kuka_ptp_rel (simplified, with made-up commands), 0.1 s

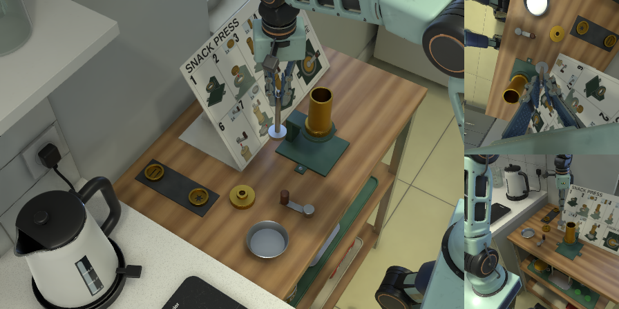R joints -2 19 -20 91 7 71 42, 502 -116 245, 0 0 -100, 87 48 0, 11. Torso joints 327. Base. Camera 155 686 1176, 31 -53 -79, -89 -45 -5

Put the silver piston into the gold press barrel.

PTP_REL {A1 2.15, A2 -0.57, A3 1.03, A4 -2.68, A5 -0.54, A6 3.12, A7 -10.20}
GRIP(0.0)
